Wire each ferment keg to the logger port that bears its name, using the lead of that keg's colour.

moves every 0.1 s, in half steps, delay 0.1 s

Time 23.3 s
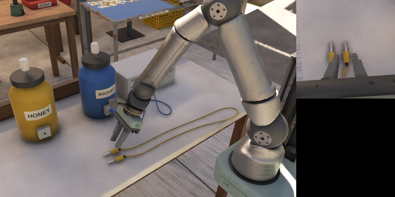C535 R478685440457587474448500585028e550559441

R500534500
R500518500
R500506500
hold
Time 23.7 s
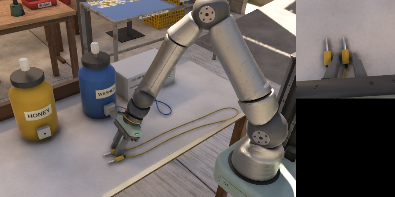C535 R477693441457587474449500586028e546564447

hold
R500500500500500500472
hold
hold
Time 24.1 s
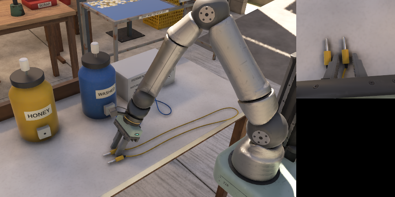C535 R477693440457587475449500586024e546564447

hold
R498496499
R496476501500508500500
R488454499500516500500
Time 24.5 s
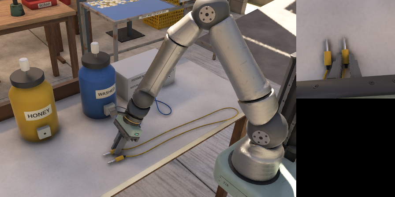C535 R477693441457587475450500586014e546563447

R471440494500530500500
R452440492500544500500
R441454489500550500500
R435470487500550500500
